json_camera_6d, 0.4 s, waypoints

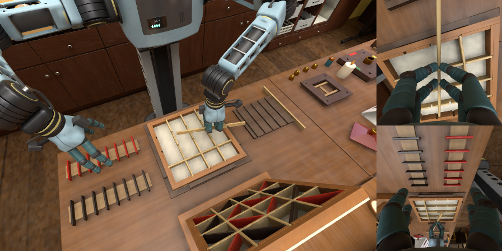R -256 58 507, 29 43 86, -41 -75 51, 112, tips 19 -66 131, 19 66 131, -19 66 131, -19 -66 131. L 86 3 659, 3 55 83, 14 82 -55, 0, tips 19 7 130, 19 -8 130, -19 -8 131, -19 7 130. Base. Camera 622, -1 -56 -83
{"right": {"position": [-0.256, 0.058, 0.507], "rotation": [-0.867, 0.497, 0.041, -0.408, -0.755, 0.513], "gripper": 0.112, "thumb": [0.019, -0.066, 0.131], "index": [0.019, 0.066, 0.131], "middle": [-0.019, 0.066, 0.131], "ring": [-0.019, -0.066, 0.131]}, "left": {"position": [0.086, 0.003, 0.659], "rotation": [0.990, -0.135, 0.049, 0.140, 0.824, -0.549], "gripper": 0.000, "thumb": [0.019, 0.007, 0.130], "index": [0.019, -0.008, 0.130], "middle": [-0.019, -0.008, 0.131], "ring": [-0.019, 0.007, 0.130]}, "base": [0.000, 0.000, 0.000]}

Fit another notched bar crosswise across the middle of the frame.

{"right": {"position": [-0.256, 0.058, 0.507], "rotation": [-0.867, 0.497, 0.042, -0.408, -0.755, 0.513], "gripper": 0.112, "thumb": [0.019, -0.066, 0.131], "index": [0.019, 0.066, 0.131], "middle": [-0.019, 0.066, 0.131], "ring": [-0.019, -0.066, 0.131]}, "left": {"position": [0.026, 0.031, 0.653], "rotation": [0.918, -0.348, 0.191, 0.395, 0.761, -0.514], "gripper": 0.000, "thumb": [0.019, -0.019, 0.113], "index": [0.019, 0.029, 0.101], "middle": [-0.019, 0.032, 0.099], "ring": [-0.019, -0.028, 0.101]}, "base": [0.000, 0.000, 0.000]}
